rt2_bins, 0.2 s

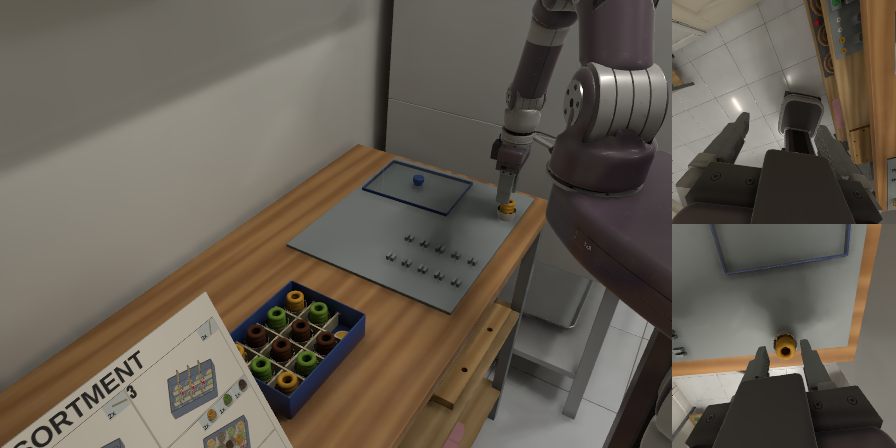R -104 -528 73, 0 -1 -100, -80 -60 1, 46. L 425 231 268, 0 0 -100, 0 -100 0, 94. Base. Camera 682 311 727, -34 -76 -56, -91 40 0

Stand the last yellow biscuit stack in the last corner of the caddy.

0 128 128 119 128 128 128 131 128 128 128 128 128 128 0 128 128 128
